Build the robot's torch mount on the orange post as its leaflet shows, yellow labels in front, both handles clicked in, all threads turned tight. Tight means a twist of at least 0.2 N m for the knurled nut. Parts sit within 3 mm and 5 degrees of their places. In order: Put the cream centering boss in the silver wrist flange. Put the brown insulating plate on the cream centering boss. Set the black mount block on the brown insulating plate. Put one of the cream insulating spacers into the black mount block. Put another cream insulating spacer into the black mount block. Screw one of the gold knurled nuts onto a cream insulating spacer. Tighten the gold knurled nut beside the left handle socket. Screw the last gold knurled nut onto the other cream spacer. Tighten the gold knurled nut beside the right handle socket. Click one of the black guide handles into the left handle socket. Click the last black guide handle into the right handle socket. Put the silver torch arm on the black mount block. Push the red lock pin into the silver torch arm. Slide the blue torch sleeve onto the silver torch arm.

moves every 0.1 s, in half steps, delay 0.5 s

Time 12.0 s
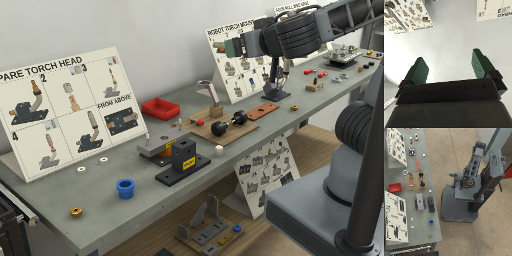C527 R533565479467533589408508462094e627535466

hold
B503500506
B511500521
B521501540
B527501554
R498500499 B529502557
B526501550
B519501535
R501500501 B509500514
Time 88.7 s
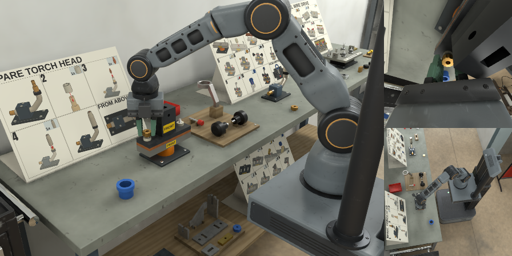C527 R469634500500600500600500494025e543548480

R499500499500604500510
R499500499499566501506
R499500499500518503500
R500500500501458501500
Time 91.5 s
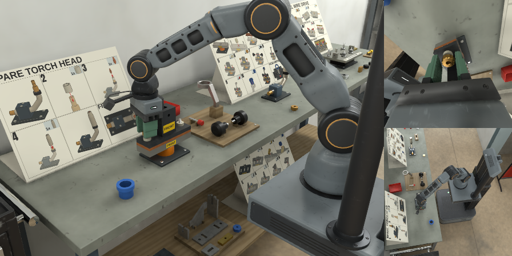C527 R469634500500600500438500578031e543548480

R500500500500388500500
R500498500500388500500
R500500500501396499486
R500500500500434500500
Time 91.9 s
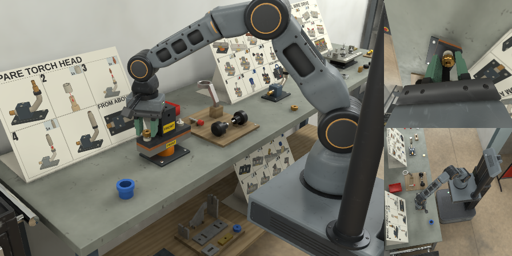C527 R469634500500600500400500507031e543548480

R500500500500474500500
hold
hold
hold
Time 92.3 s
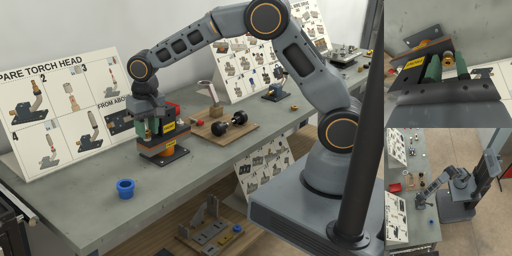C527 R469634500500600500427500431031e543548480

hold
R500500500500546500500
R500500500500592500500
R500500500499612501500
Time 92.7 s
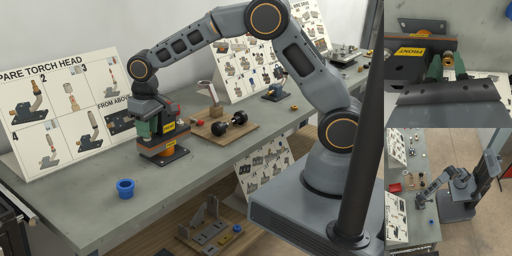C527 R469634500500600500451500413025e543548480

R500500500499612501500
R500500500500612500500
R500500500500612500500
R500500500499612501500
R500500500499614501500
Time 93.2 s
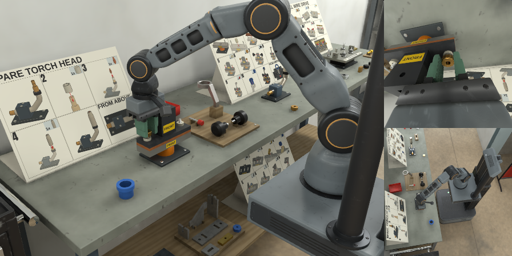C527 R469634500500600500426500433025e543548480

R500500500500614500500
R500500500500612500500
R500500500500612500500
R500500500500612500500
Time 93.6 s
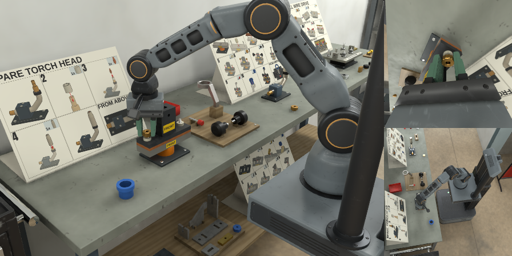C527 R469634500500600500402500519025e543548480

R500500500500612500500
R500500500500614500500
R500500500499614501500
R500500500500612503500
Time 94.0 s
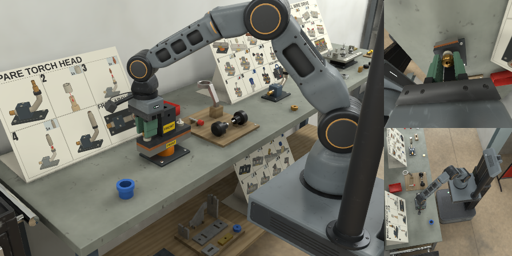C527 R469634500500600500440500580025e543548480

R501500499500612500500
R501500499499612501500
R501500499499612501500
R500500500499612501500
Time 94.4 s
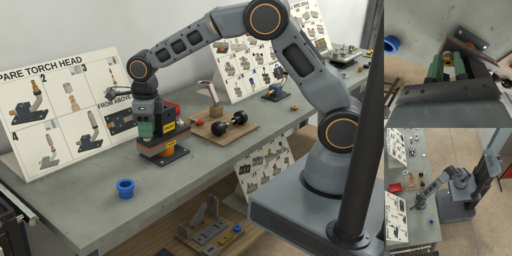C527 R469634500501600500518500598025e543548480

R500500500499614501500
R499500499499614501500
R499500499499612501500
R499500499499612501500
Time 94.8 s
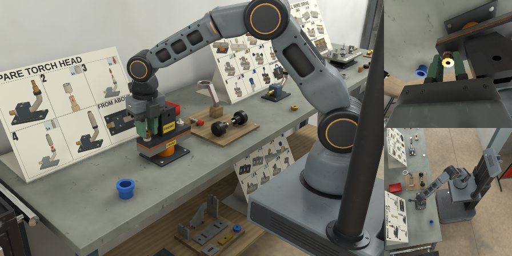C527 R469634500500600500584500554025e543548480

R499500499500612500500
R499500499500614500500
R499500499499614501500
R499500499500604503510
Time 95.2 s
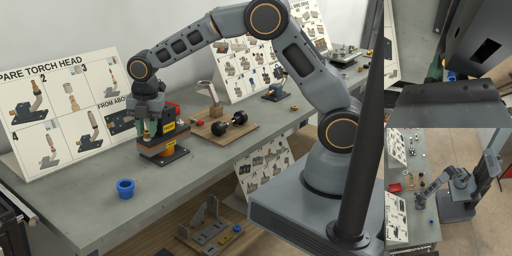C527 R469634500500600500596500474025e543548480

R499500499501566501505
R499500499500518500500
R500500500500458500500
R501500501500412500500
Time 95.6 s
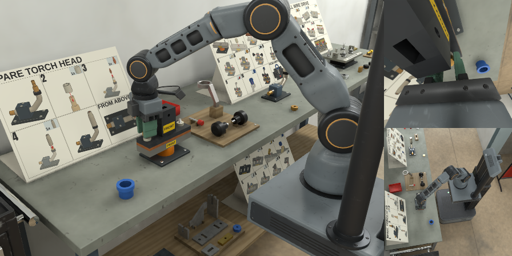C527 R469634500501600500546500411025e543549480

R501500501500392500500
R500500500500388500500
R500498500500386500500
R500498500501386499500
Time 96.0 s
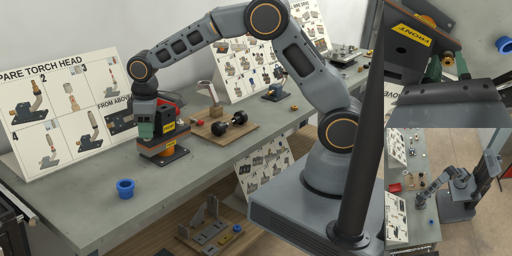C527 R469635500500600500499500400035e543548480

R500500500501388499500
R500500500500388500500
R500500500500388500500
R500500500500388500500
